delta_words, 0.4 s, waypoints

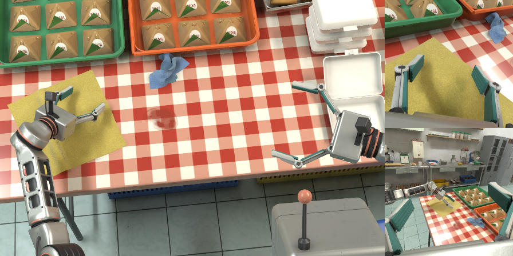R 192 1262 585, -94 7 33, 30 -29 91, 144. L -317 1677 839, 41 55 72, 87 0 -49, 100. Camera 2469, 0 91 41, 100 0 0

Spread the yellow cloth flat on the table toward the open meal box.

R right 0 open 1 L right 28 down 17 near 17 cw 3
